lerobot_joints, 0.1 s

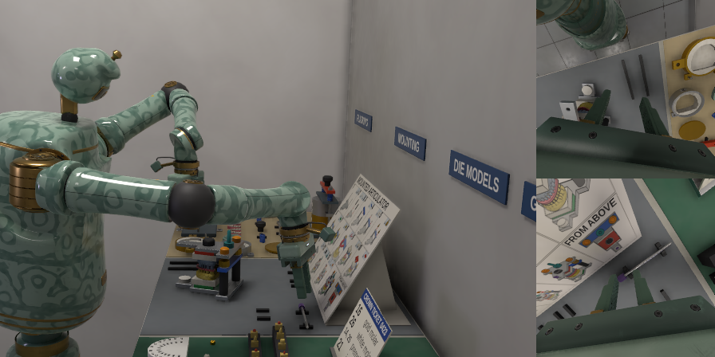R joints 96 19 -95 68 -130 95 47, 628 -137 909, 18 -7 -98, -42 -91 -1, 26. L joints 134 41 -118 136 -98 82 -148, 344 157 1003, 0 -1 -100, 49 87 -1, 50. Torso joints 293. Base. Camera 441 -1476 1426, 7 98 -19, 100 -7 3
{"right_j1.pos": 95.5, "right_j2.pos": 19.3, "right_j3.pos": -95.4, "right_j4.pos": 67.6, "right_j5.pos": -129.6, "right_j6.pos": 94.7, "right_j7.pos": 46.6, "right_grip.pos": 24, "left_j1.pos": 133.8, "left_j2.pos": 41.2, "left_j3.pos": -118.4, "left_j4.pos": 135.6, "left_j5.pos": -97.6, "left_j6.pos": 82.0, "left_j7.pos": -147.5, "left_grip.pos": 46, "t1.pos": 293.4, "forward.pos": 0.0, "left.pos": 0.0, "turn_left.pos": 0.0}

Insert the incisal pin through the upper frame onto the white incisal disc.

{"right_j1.pos": 95.6, "right_j2.pos": 14.9, "right_j3.pos": -96.1, "right_j4.pos": 63.5, "right_j5.pos": -133.9, "right_j6.pos": 100.4, "right_j7.pos": 65.8, "right_grip.pos": 24, "left_j1.pos": 133.8, "left_j2.pos": 41.3, "left_j3.pos": -118.4, "left_j4.pos": 135.6, "left_j5.pos": -97.6, "left_j6.pos": 82.0, "left_j7.pos": -147.6, "left_grip.pos": 46, "t1.pos": 293.4, "forward.pos": -0.1, "left.pos": 0.0, "turn_left.pos": 0.0}
